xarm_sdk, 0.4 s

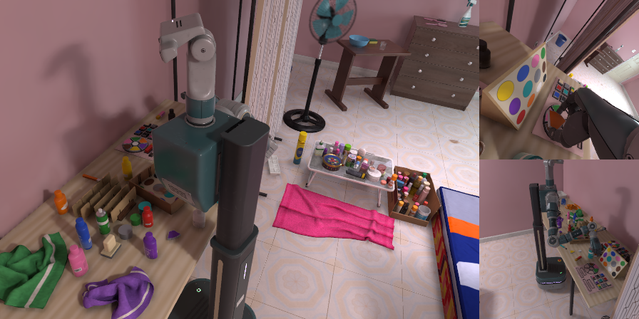R 389 -495 115, 1 1 -100, 18 -98 -1, 17, tips 15 24 125, 15 68 125, 6 44 65, -10 42 57, -21 41 52. Base. Camera -438 600 988, 40 -68 -61, -82 -56 9
arm.set_servo_cartesian([388.8, -494.7, 114.7, -179.5, -0.4, 10.5])
arm.set_gripper_position(152)
arm.move_thumb(15.2, 23.7, 124.7)
arm.move_index(15.1, 67.5, 125.5)
arm.move_middle(6.4, 44.3, 64.7)
arm.move_ring(-10.0, 41.8, 57.4)
arm.move_little(-21.5, 40.8, 52.4)
base.move(0.0, 0.0, 0.0)

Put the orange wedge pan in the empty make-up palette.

arm.set_servo_cartesian([346.0, -565.8, 65.1, -179.9, 0.2, -9.4])
arm.set_gripper_position(20)
arm.move_thumb(16.0, 32.0, 123.3)
arm.move_index(16.1, 59.0, 123.8)
arm.move_middle(6.4, 44.4, 65.4)
arm.move_ring(-10.5, 41.4, 57.9)
arm.move_little(-21.1, 40.8, 52.4)
base.move(-0.1, 0.1, 0.0)
